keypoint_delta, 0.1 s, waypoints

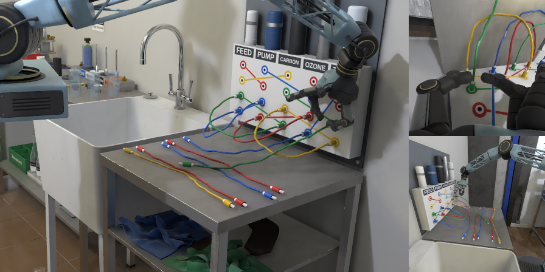R 377 422 1527, -15 92 36, -63 -37 68, 16, tips 0 -21 158, 30 125 157, 0 18 160, -30 124 157. Base. Camera 1436, 1 30 95, 100 -5 0

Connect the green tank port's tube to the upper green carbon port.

R423468460506504477508514470t500499500i500500500m500500500r500500500 B500500501
